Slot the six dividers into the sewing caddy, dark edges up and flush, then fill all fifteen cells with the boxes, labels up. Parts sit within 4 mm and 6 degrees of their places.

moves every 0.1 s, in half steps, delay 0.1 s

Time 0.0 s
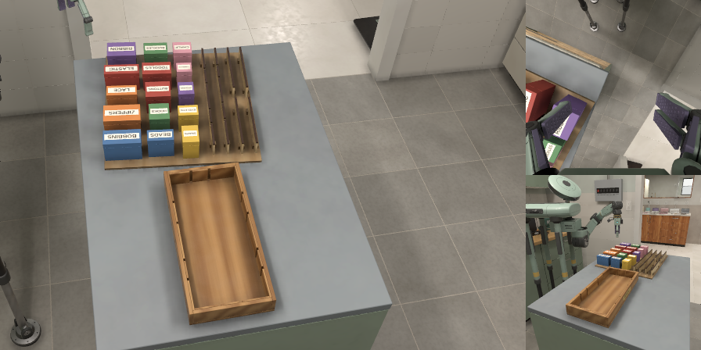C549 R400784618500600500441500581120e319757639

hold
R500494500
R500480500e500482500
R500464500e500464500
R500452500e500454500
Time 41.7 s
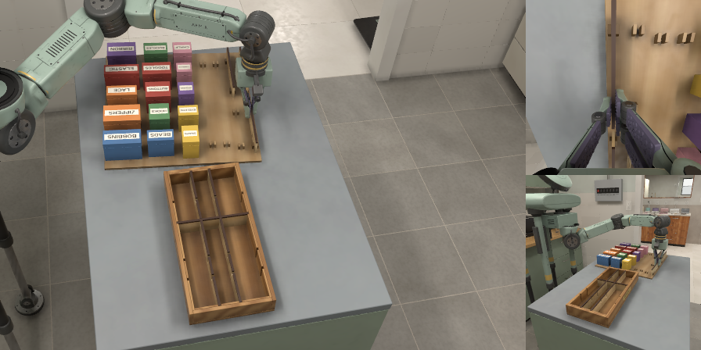C549 R516801563500600500401500487004e428748582

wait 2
R500494500
R500486500
R500464500
R500446500
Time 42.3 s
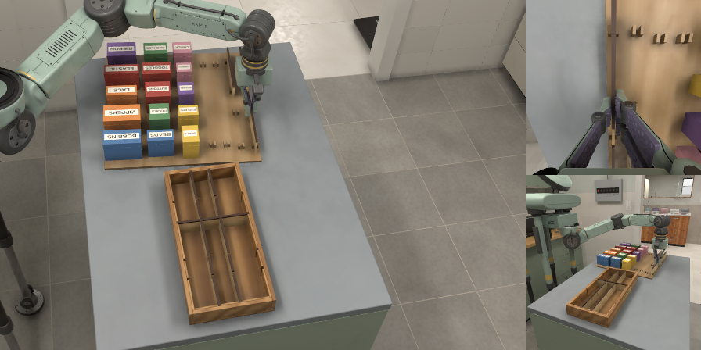C549 R516799563500600500401500487004e428747582

R499438496
R499442487500504500500e505470483
R498462462499514502500e507476481
R500478435502524501500e514486481
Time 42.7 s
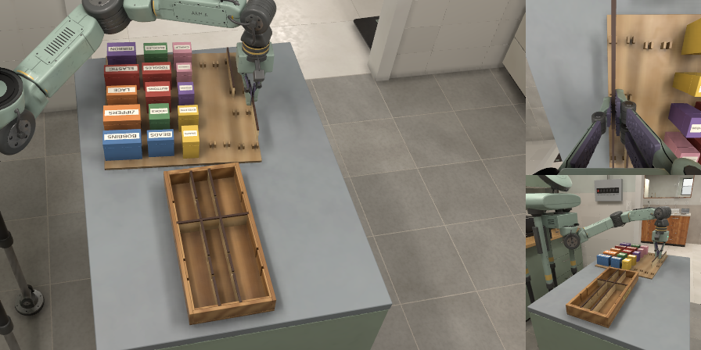C549 R516787561500600500401500489004e429741578

R498494406502536501500e520494481
R496498382500546500500e528496475
R496500370498550501500e534498468
R497500366498550501500e541500460
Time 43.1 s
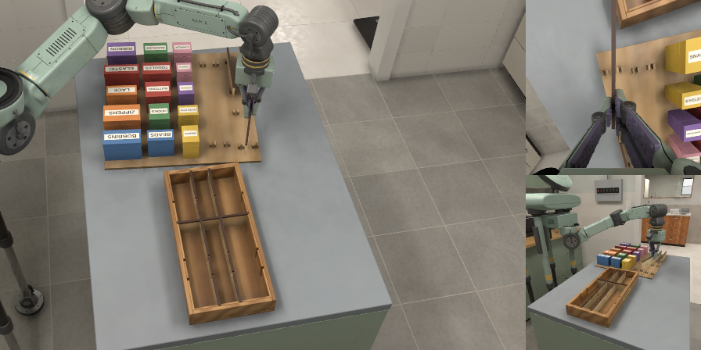C549 R516785540500600501401500517004e435740573

R497500366500550500500e544502454
R495500365500552500500e546504449
R496500363498552499500e548504443
R497500366498552499500e547504437
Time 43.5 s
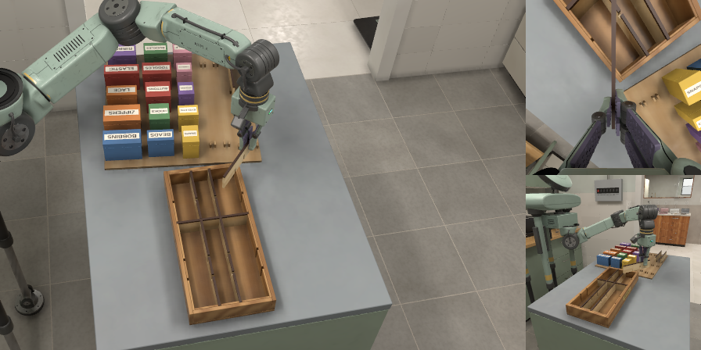C549 R515785511500600501415499553004e445741562

R496500368498550499500e548504428
R496500368498550499500e547506422
R496500370500550500500e545508415
R496500370500550500500e541508408
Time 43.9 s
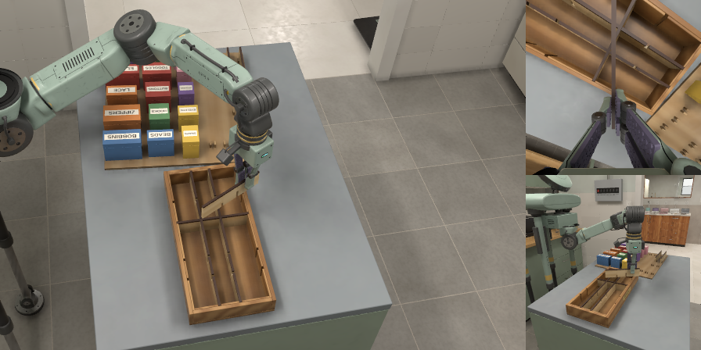C549 R514785483500600500440500580004e455742545

R497504374498548499500e535510408
R497508389498542499500e526510416
R497514416499532498500
R499520446499522498500
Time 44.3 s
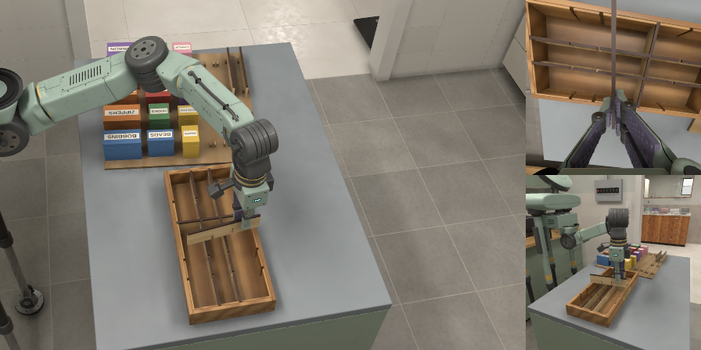C549 R513786457499600500470499595004e461744527

R499518473
R500512492
R500506500500500500500
hold
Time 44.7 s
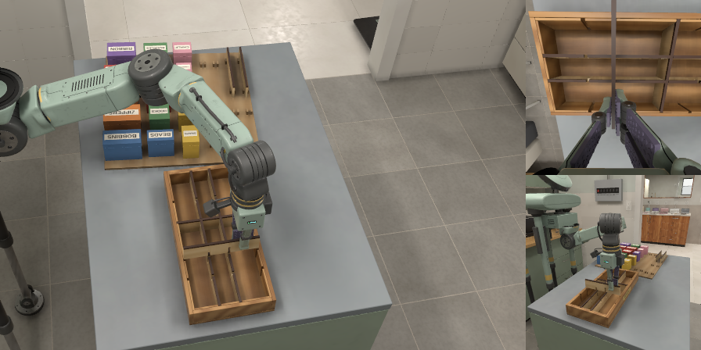C549 R513790452500600500477500597004e462746525

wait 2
R500500500
R500502500
R500506500
R500508500
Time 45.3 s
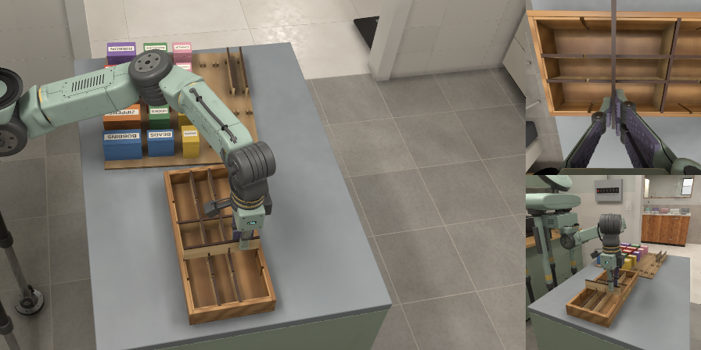C549 R513790452500600500477500597004e462746525

R500508500
R500508500
R500510500
R500512500
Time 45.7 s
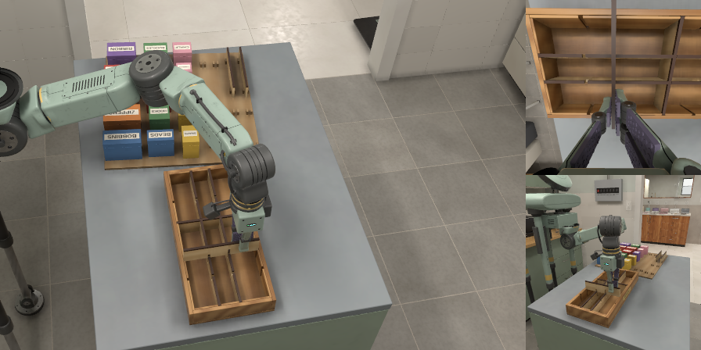C549 R513792452500600500477500597004e462747525

R500512500
R500512500
R500512500
R500512500
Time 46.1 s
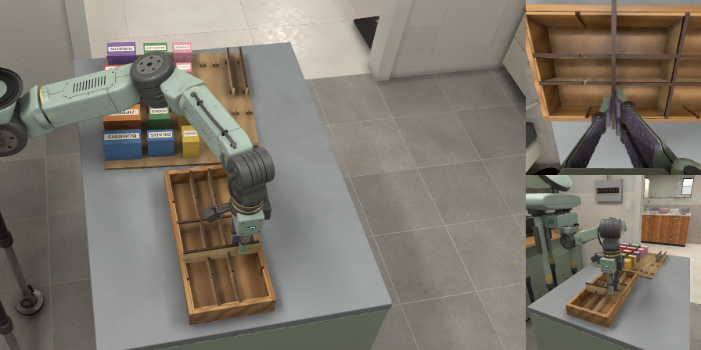C549 R513795452500600500477500597004e463749526

R500512500
R500512500
R500512500
R500512500
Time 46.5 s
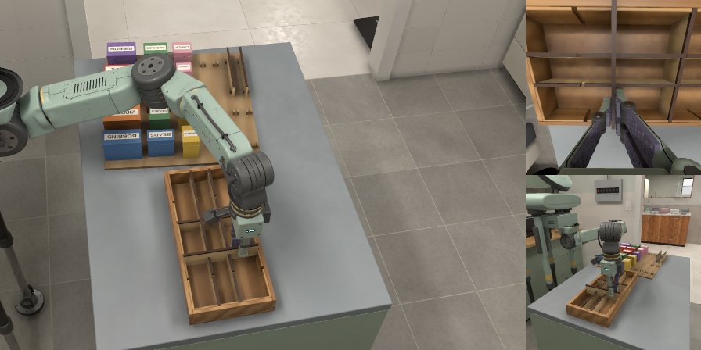C549 R513797452500600500477500597004e463750526

R500512500
R500512500
R500512500e499498502
R500510500
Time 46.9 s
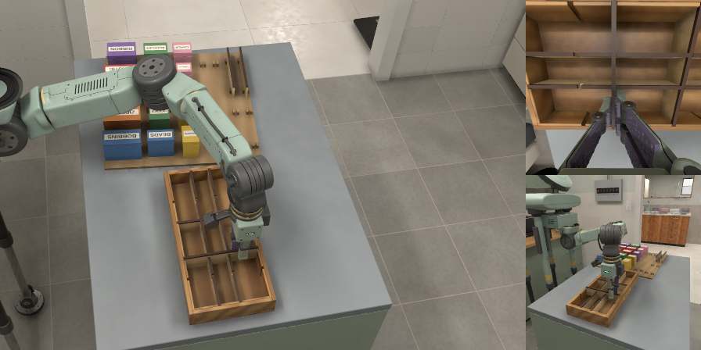C549 R513800452500600500477500597004e463751527

R500508500
R500506500
hold
hold
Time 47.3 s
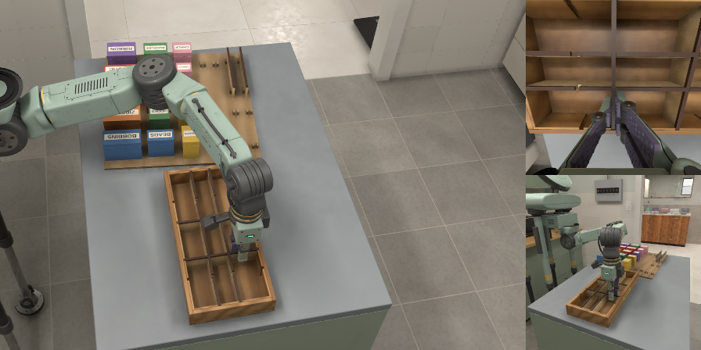C549 R513801452500600500477500597004e463751527

R500502500500502500510
R500502500500502500507
R500502500500500500500
hold
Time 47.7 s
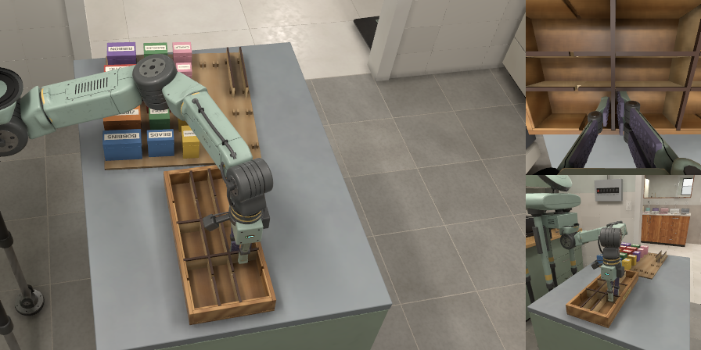C549 R513801452500600500477500597013e463751527

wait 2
R500492500500500500505
R500482500
R501460502
R501444511500496500500
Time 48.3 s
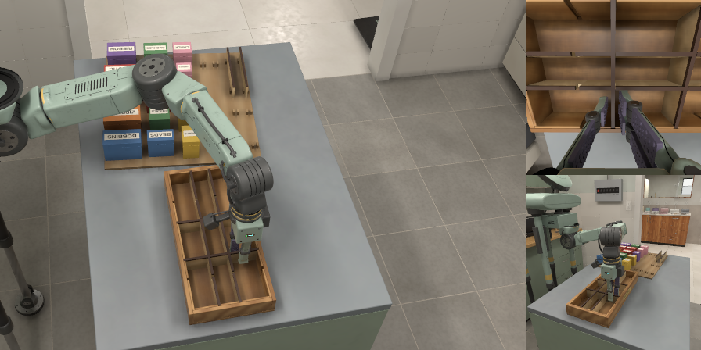C549 R513799452500600500477500597018e463749526

R498440537500490500500e486468521
R498446566500484500500e479468546
R499466598500474500500e473478573
R498484622500468500500e467486594
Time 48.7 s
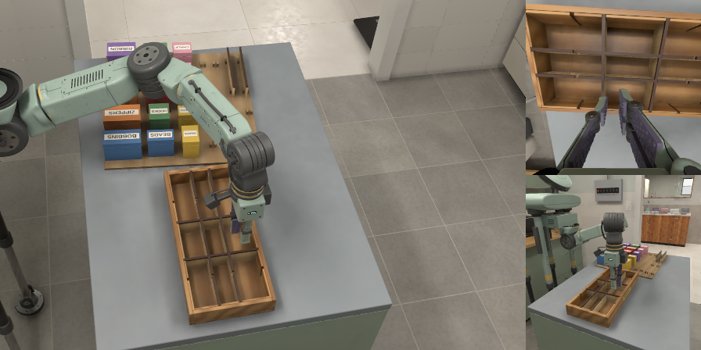C549 R513787462500600500469500595018e459743536

R496496636499464502500e460494603
R496500636499464502500e453496597
R498502639501462502500e447496591
R497500641502462501500e445498584
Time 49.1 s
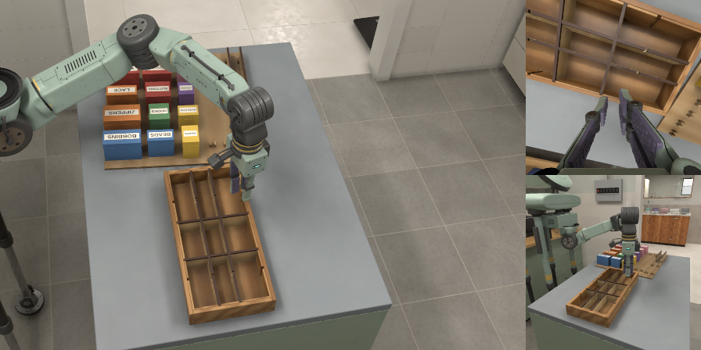C549 R512786491500600500445501583018e449742557

R498498639500464500500e445500576
R498500639499464502500e445500568
R498500639501464502500e448500558
R497502641502462501500e447502554
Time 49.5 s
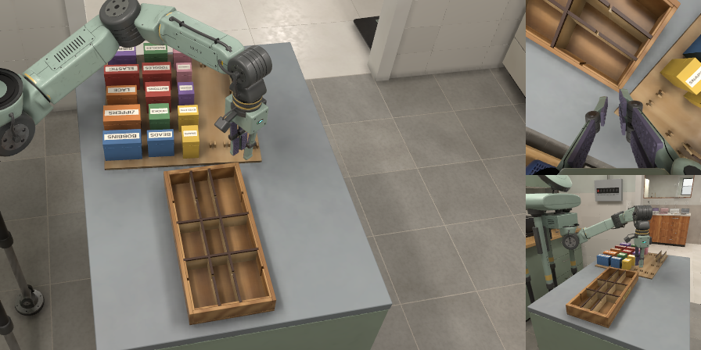C549 R511786520500600499424501565018e437742572

R497502641502462501500e449502548
R496500636502464501500e454502539
R496500636502464501500e460504532
R498500639500464500500e465506527
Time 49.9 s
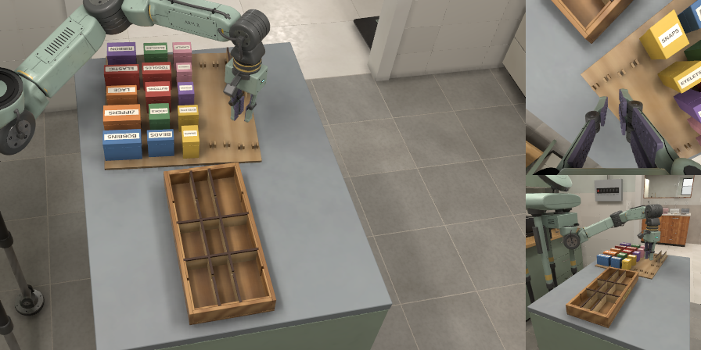C549 R511786550500600500409500542018e427743581

R497500641500462500500e471504523
R497500641502462501500e477506516
R498502639502464501500e489506509
R498502639502464501500e499508504
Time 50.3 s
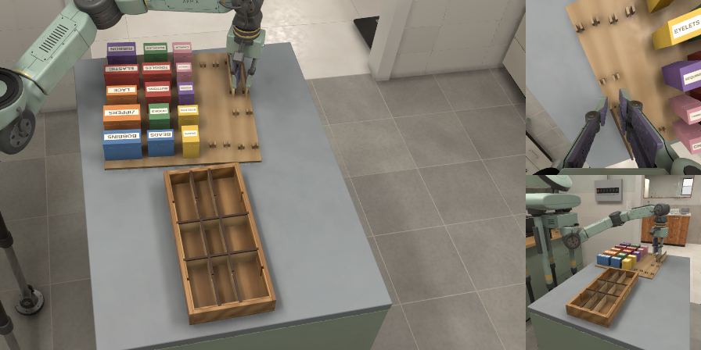C549 R510786580500600499401500516018e422745585

R497502632502464501500e507512498
R497504618502468499500e518512495
R499512591502476499500e519510493
R501516561502484499500
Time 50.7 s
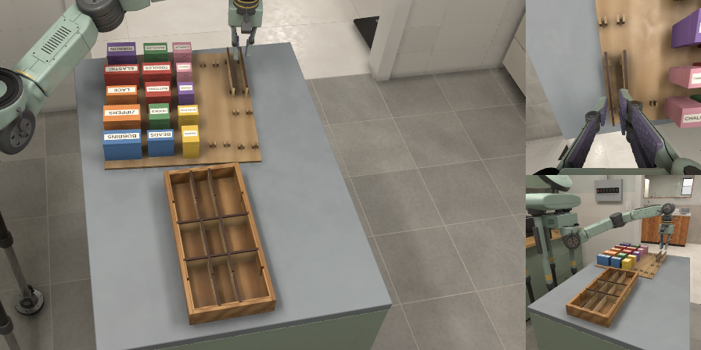C549 R509786607500600499400500491018e425747584

R502516530
R503512511502498501500
R502506501
hold
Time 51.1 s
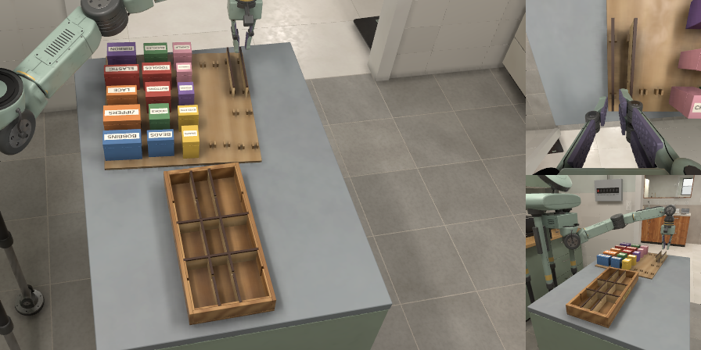C549 R509789613500600500401500486018e427749583

hold
R500500500
hold
hold
R500506500
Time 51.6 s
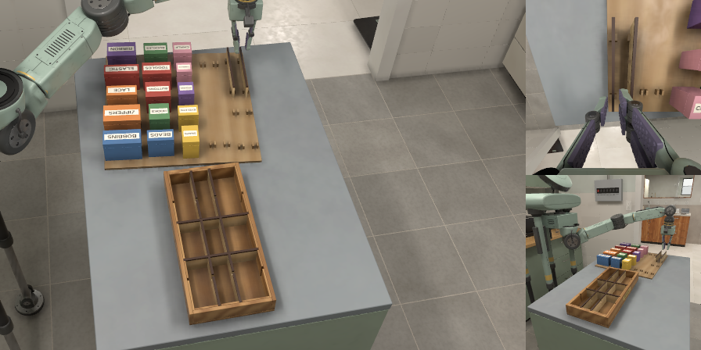C549 R509790613500600500401500486018e426749584

R500512500
R500524500
R502536501
R502542501
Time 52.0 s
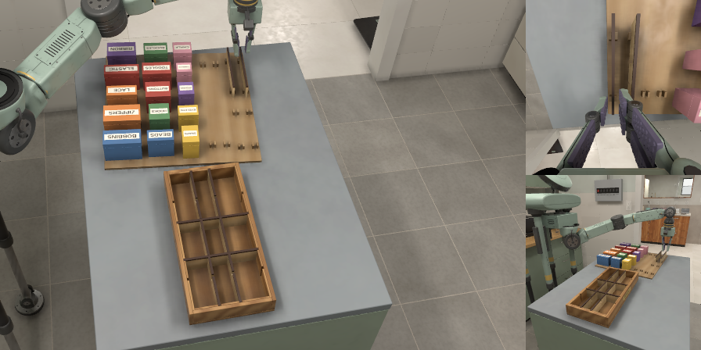C549 R509794613500600500401500486018e425751585

R500542500
R500528500
R500516500
R500506500
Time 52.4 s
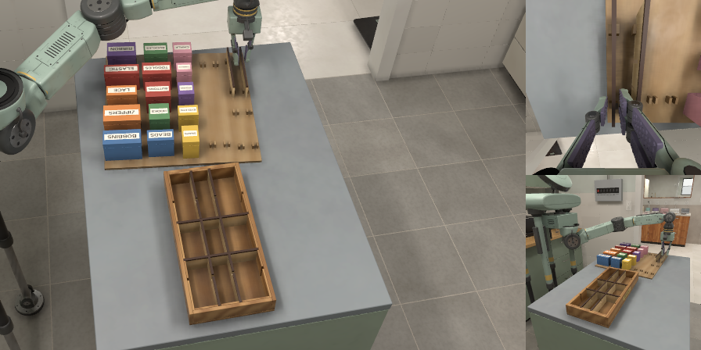C549 R509801613500600500401500486018e424754587

hold
hold
R500500500500500500482
hold
hold
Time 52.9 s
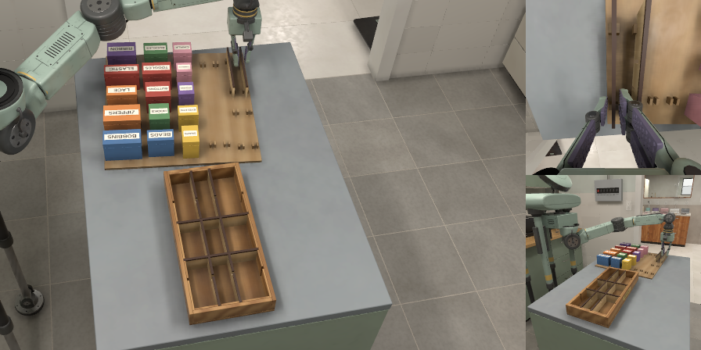C549 R509801613500600500401500486014e424755587

hold
hold
hold
hold
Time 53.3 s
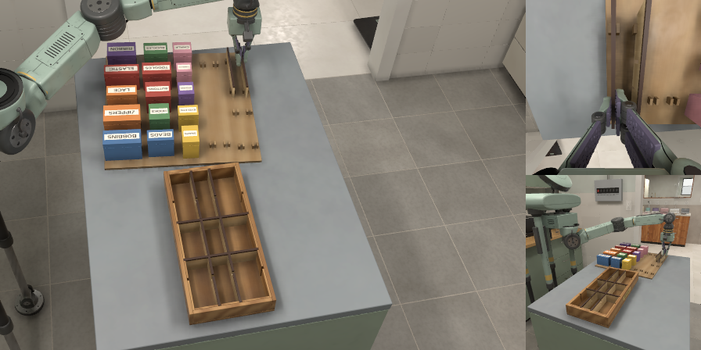C549 R509801613500600500401500486004e424755587

hold
R500494500
R500482500
R500458500e501476488
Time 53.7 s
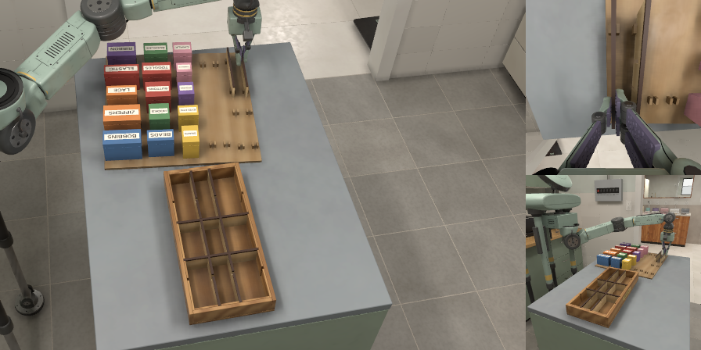C549 R509800613500600500401500486004e425754586

R499440498e509466484
R498426491500502500500e510464480
R500428479500506500500e509466482
R500444450500518500500e494470492
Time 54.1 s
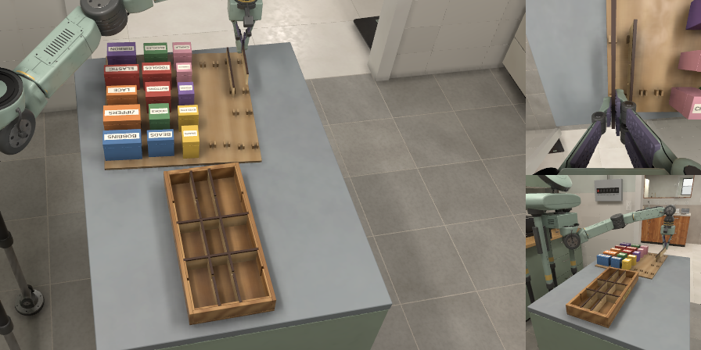C549 R509785611500600500401500488004e426747583

R497464418500528500500e478476504
R495482388500538500500e472482511
R494494369498546501500e479488508
R493498357498550501500e489492503
